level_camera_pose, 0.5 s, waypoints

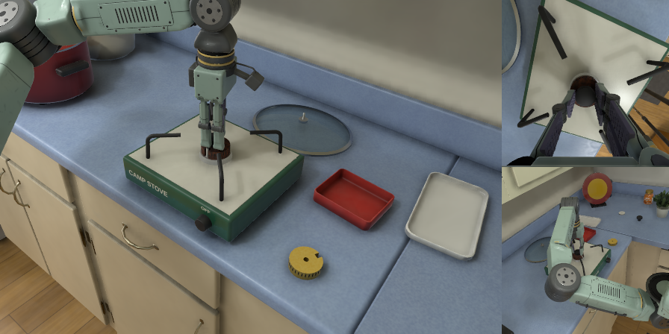R -41 453 675, 1 100 0, -27 0 -96, 33. Base. Camera 575, 4 62 78, 100 -6 0
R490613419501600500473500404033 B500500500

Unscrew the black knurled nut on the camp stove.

R489613419500600500572500430001
